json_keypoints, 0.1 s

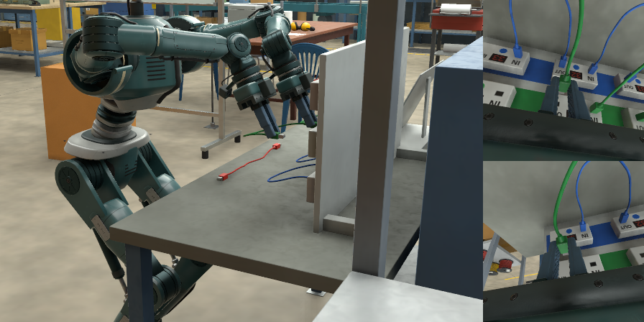R 546 -206 195, 47 0 -88, 1 100 0, 15. L 582 -47 190, 47 1 -88, 0 100 1, 15. Base. Camera 1120 -1502 555, -43 85 -29, 89 45 0
{"right": {"points": [489.1, -205.9, 300.7, 545.7, -223.3, 194.8, 545.9, -188.6, 195.0]}, "left": {"points": [525.5, -48.4, 296.0, 581.9, -30.1, 190.2, 581.9, -64.8, 189.9]}, "base": [0.0, 0.0, 0.000]}

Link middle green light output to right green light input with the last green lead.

{"right": {"points": [506.0, -205.9, 300.4, 563.1, -215.7, 194.8, 563.3, -195.7, 194.9]}, "left": {"points": [542.7, -48.8, 296.6, 599.8, -38.1, 191.1, 599.7, -58.1, 190.9]}, "base": [0.0, 0.1, 0.000]}
